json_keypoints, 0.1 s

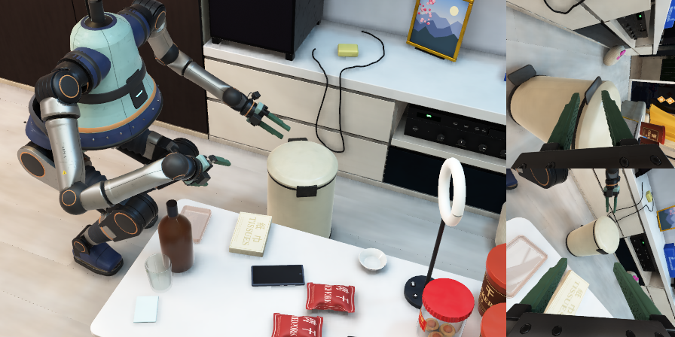R 450 -117 612, 10 74 -67, 58 50 64, 80. L 454 415 380, 83 14 -53, 53 9 85, 37. Camera 1120 -1350 1857, -31 69 -66, 92 40 -1
{"right": {"points": [437.7, -205.3, 692.5, 420.5, -142.2, 580.2, 478.7, -91.9, 644.0]}, "left": {"points": [353.4, 398.9, 443.8, 468.5, 417.8, 403.8, 438.5, 412.5, 355.6]}}

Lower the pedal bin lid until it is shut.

{"right": {"points": [437.7, -205.3, 692.6, 420.4, -142.2, 580.2, 478.6, -91.9, 644.0]}, "left": {"points": [332.3, 396.0, 478.1, 450.2, 415.2, 442.6, 414.8, 409.0, 385.6]}}
